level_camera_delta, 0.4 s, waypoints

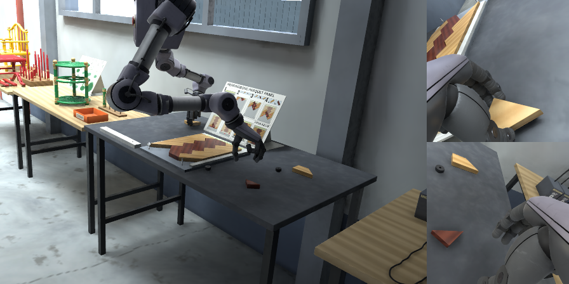R 151 468 1307, 0 100 0, 98 0 22, 56, tips 15 11 124, 24 82 125, 5 82 125, -11 40 66, -27 38 59. L -81 579 2155, 0 100 3, 21 -3 98, 37, tips 15 -20 124, 23 -72 126, 5 -72 125, -11 -40 61, -27 -38 56. Base. Camera 613, 2 30 95, 100 -7 0

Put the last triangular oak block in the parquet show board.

R500500500500500500501t500500500i500500500m500499500r500500500l500500500 L513466459500497500485t502481496i499510498m500509497r500499497l500499498 B500500500
